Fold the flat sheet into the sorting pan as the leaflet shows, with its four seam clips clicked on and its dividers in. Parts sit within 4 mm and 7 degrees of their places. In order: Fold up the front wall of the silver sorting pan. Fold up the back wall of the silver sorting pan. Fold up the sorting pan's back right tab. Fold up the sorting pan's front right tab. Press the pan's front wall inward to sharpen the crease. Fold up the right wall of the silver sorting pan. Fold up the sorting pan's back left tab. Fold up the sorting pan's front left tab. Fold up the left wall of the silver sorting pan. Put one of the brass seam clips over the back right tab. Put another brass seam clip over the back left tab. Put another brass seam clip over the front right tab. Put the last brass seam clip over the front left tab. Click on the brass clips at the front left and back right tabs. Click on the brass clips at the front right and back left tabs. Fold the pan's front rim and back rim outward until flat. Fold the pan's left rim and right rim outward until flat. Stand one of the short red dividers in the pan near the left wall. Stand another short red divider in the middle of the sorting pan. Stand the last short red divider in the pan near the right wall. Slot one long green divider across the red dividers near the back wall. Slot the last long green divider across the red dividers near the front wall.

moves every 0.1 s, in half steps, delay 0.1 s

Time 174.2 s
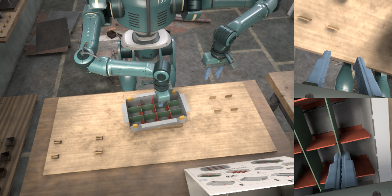C552 R512690387501600501481499598000e439636403 L569667408500600500402500481040e624607459

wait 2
R500508500
R500504500500500500524
hold
L500500500
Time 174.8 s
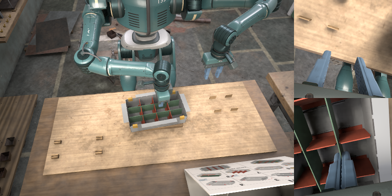C552 R512690387501600501481500598003e439636403 L569667409500600500402500481040e624608459

hold
hold
hold
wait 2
R500494500
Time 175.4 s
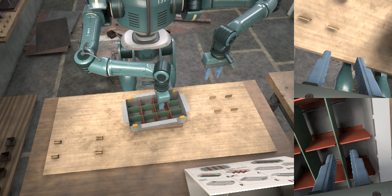C552 R512691387501600501481500598024e439637403 L569667409500600500402500481040e624608459

R500474500
R496452500
R474446499
R446454495
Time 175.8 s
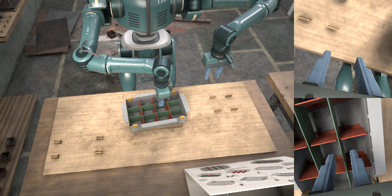C552 R510682386501600500481500598024e436632402 L569667409500600500402500481040e624608459

R420466492
R402474491
R396478491
R394480491
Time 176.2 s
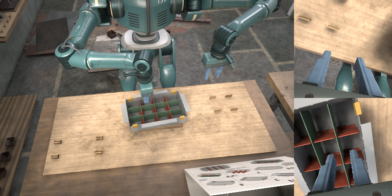C552 R492676385501600500481500598024e423630404 L569667408500600500402500481040e624608459

R394480491502500502500
R396480491
R396480491
R398480493
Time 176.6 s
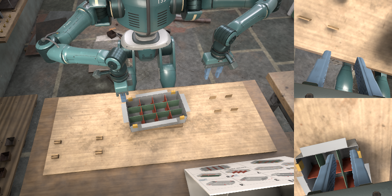C552 R466671383501600500481500598024e398627413 L569667408500600500402500481040e624608459

R416482494
R438486495
R466494496
hold
